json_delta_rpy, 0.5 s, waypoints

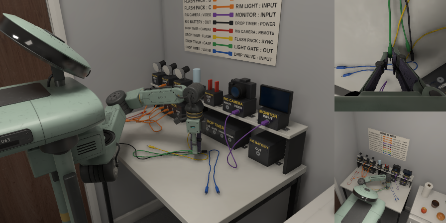R 625 -25 60, 0 0 -100, 76 64 0, 10. Base. Camera 4 -787 630, 50 78 -37, 83 -56 -6

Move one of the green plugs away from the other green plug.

{"arm": {"position": {"x": -78.0, "y": -43.7, "z": 0.0}, "rotation": {"roll": -0.1, "pitch": 0.1, "yaw": -20.9}, "grip": 0.00}, "base": {"forward": 0.0, "left": -0.2, "turn_left": 0.0}}
